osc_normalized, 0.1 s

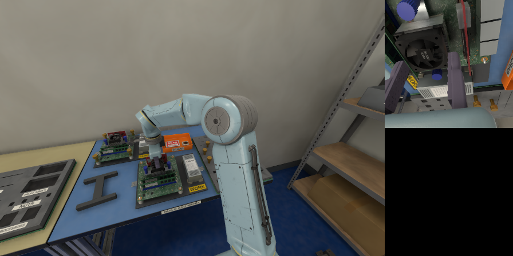R 518 187 87, 0 0 -100, 100 1 0, 52. Camera 26 160 526, 81 -23 -53, -28 -96 0

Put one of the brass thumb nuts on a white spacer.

[-0.017, -0.087, 0.028, 0.000, 0.001, 0.217, 0.13]
